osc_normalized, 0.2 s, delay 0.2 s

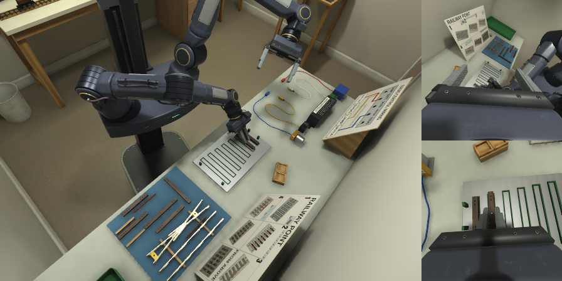R 402 312 44, 60 16 -78, 27 -96 0, 13. L 378 378 407, 47 -71 -52, -74 -64 20, 110. Base. Camera 842 -231 1015, -44 34 -83, 52 85 7

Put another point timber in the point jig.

[0.003, 0.001, -0.018, 0.000, 0.000, 0.000, 1.00, 0.000, 0.000, 0.000, 0.000, 0.000, 0.000, -1.00, 0.000, 0.000, 0.000]
